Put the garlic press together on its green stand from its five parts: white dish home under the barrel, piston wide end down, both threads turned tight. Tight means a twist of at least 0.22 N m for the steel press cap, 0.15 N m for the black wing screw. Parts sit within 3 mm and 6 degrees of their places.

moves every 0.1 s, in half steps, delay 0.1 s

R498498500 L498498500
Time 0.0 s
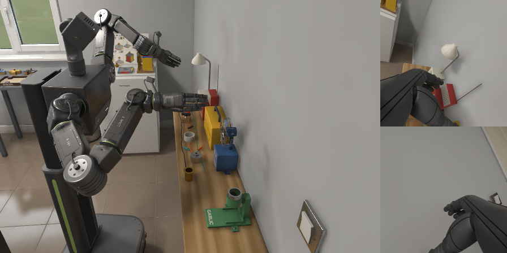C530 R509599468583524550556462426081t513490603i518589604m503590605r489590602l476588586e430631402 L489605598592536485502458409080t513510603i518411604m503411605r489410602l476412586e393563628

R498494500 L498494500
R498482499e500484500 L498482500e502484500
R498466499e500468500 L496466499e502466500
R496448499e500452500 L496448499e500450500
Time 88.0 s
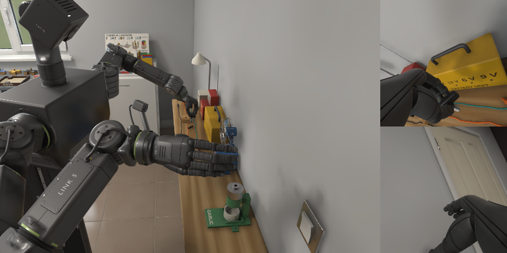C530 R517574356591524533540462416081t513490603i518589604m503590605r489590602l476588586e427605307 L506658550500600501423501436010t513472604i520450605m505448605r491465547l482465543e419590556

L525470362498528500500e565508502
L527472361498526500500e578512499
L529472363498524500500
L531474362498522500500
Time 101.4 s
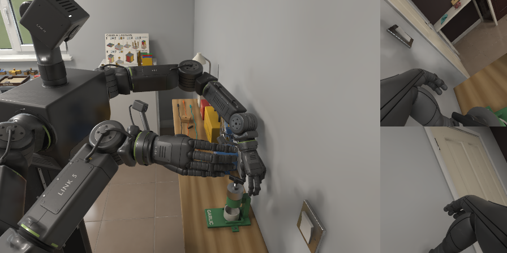C530 R517574356591524533540462416081t513490603i518589604m503590605r489590602l476588586e426605307 L551652417502600499474502597052t511493604i520428605m505428605r492467556l482467550e502589498

Lt504494500
hold
L493498498t503495500
L484498486
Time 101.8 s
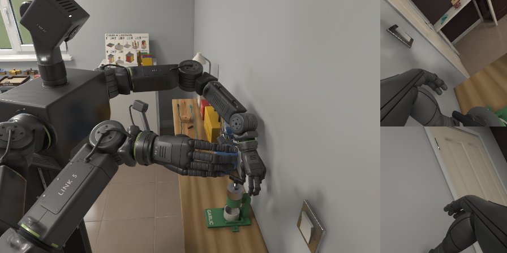C530 R517574356591524533540462416081t513490603i518589604m503590605r489590602l476588586e426605307 L551652417502600499474502597050t512491604i520428605m505428605r492467556l482467550e502589498

L471500474t503496500
L457500476
L448500489t504497500
L449500509t504498500
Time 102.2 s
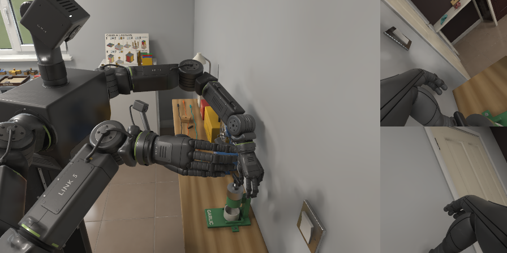C530 R517574356591525533540462416081t513490603i518589604m503590605r489590602l476588586e426605307 L548652414502600499474502597049t512490604i520428605m505428605r492467556l482467550e502588497

L456500530t505501500
L474500542
L493500547t503505501
L511500543t501506501
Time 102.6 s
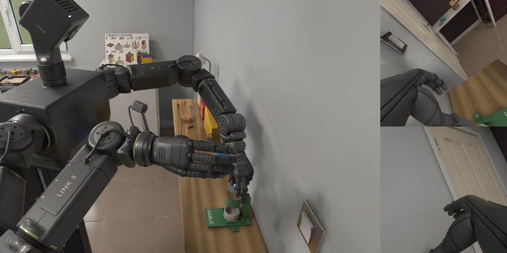C530 R517574355591524533540462416081t513490603i518589604m503590605r489590602l476588586e426605307 L541652417502600499474502597045t515486604i520428605m505428605r492467556l482467550e501586503

L521500534t499508500
L526500522t497508500
L528500512t496507499e504508491
L527498501t494505499e506504482
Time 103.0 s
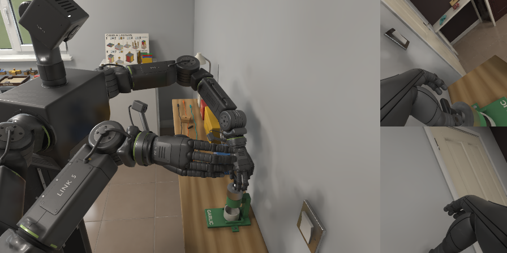C530 R517574355591524533540462416081t513490603i518589604m503590605r489590602l476588586e426605307 L543652423502600499474502597050t518491605i520428605m505428605r492467556l482467550e500588506

L528498495t491505499
L522498497
hold
Lt485498500
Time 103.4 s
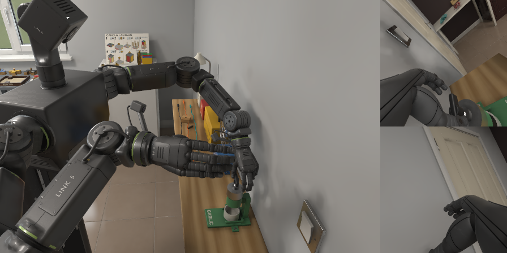C530 R516574355591524533540462416081t513490603i518589604m503590605r489590602l476588586e427606307 L546653422502600499473502596056t524497604i520428605m505428605r492467556l482467550e501588504

Lt482496501
Lt480495501
Lt478493500
L495498503t477492499
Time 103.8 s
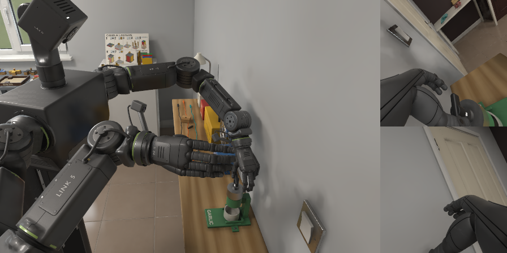C530 R516574355591524533540462416081t513490603i518589604m503590605r489590602l476588586e427606307 L547653422502600499473502596058t526499604i520428605m505428605r492467556l482467550e501588503

L469496502t475491499
L458478505498500500500t475490498
L465450507t478490497
L468428527498496500500t485492497
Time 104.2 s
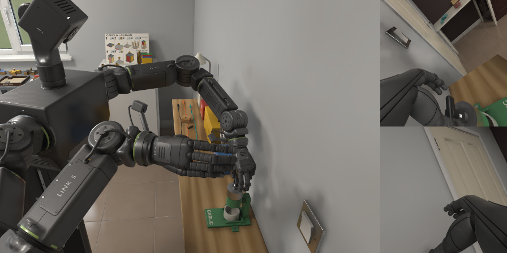C530 R517574355591524533540462416081t513490603i518589604m503590605r489590602l476588586e427606307 L543652422502600499473502596054t511494604i520428605m505428605r492467556l482467550e500587506

L457426558500490500500t490494498e463448565
L441446591500482500500t506502501e445456592
L428472613500476500500t514505503
L423502621500474502500t514505502
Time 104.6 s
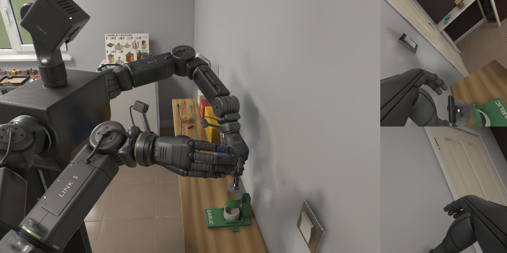C530 R517574355591524533540462416081t513490603i518589604m503590605r489590602l476588586e427606307 L537641430502600498467503594046t498487602i520428605m505428605r492467556l482467550e494579516

L425526620500476502500t508503501
L433538608500478502500
L441536591500482502500t501501500e423546577
L455526565500488502500e440538555
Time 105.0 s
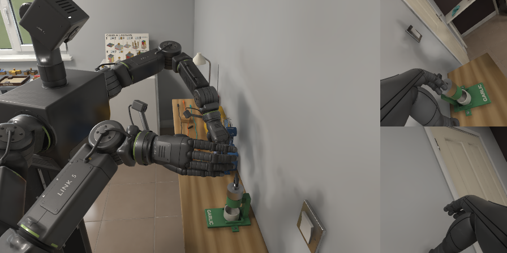C530 R517574356591524533540462416081t513490603i518589604m503590605r489590602l476588586e427606307 L525644450503600498454503589051t512492604i520428605m505428605r492467556l482467550e480581535

L473514538e464524530
hold
hold
hold
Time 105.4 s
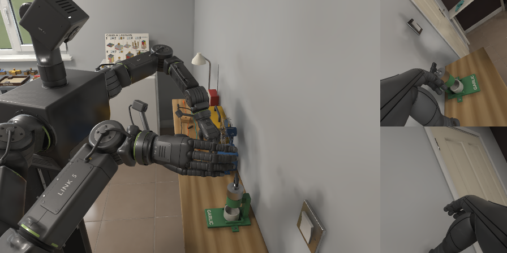C530 R517574356591524533540462416081t513490603i518589604m503590605r489590602l476588586e427606307 L520647459502600498449503586052t512493604i520428605m505428605r492467556l482467550e472586543

L498498499
hold
hold
hold
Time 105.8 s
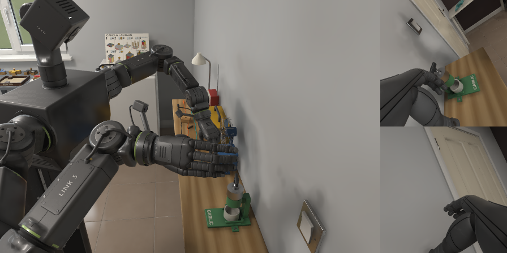C530 R517574356591524533540462416081t513490603i518589604m503590605r489590602l476588586e427606307 L520647459502600498449502586052t512493604i520428605m505428605r492467556l482467550e472586543

L496498499
hold
hold
L498498499
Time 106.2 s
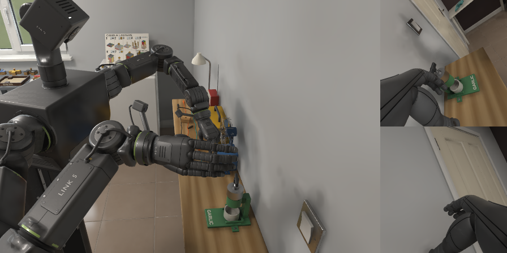C530 R517574356591524533540462416081t513490603i518589604m503590605r489590602l476588586e427606307 L519647458502600498449502586052t512493604i520428605m505428605r492467556l482467550e472586543

hold
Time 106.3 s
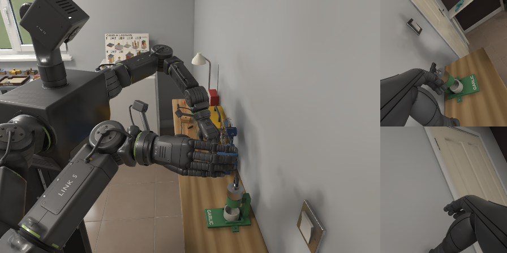C530 R517574356591524533540462416081t513490603i518589604m503590605r489590602l476588586e427606307 L519647458502600498449502586052t512493604i520428605m505428605r492467556l482467550e472586543

hold
hold
hold
hold
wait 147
done
